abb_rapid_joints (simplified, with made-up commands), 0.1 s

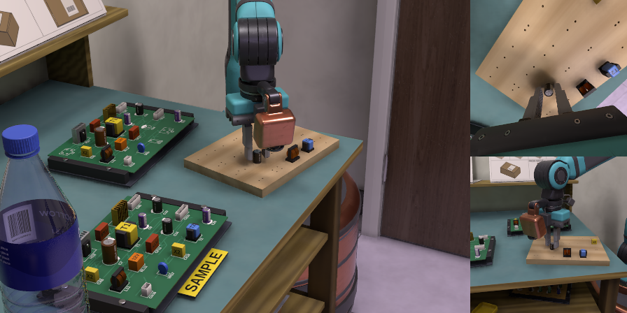R joints -37 1 107 0 72 -16, 536 356 884, 0 0 -100, -80 60 0, 24. Camera 1655 1109 1582, -72 -52 -46, -58 82 -2
MoveAbsJ [-36.9,0.9,106.8,-0.2,72.0,-16.0], v10, fine, tool0;
g_MoveTo 24.1;

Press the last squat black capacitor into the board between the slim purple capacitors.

MoveAbsJ [-36.9,1.0,107.1,-0.2,71.5,-16.0], v40, fine, tool0;
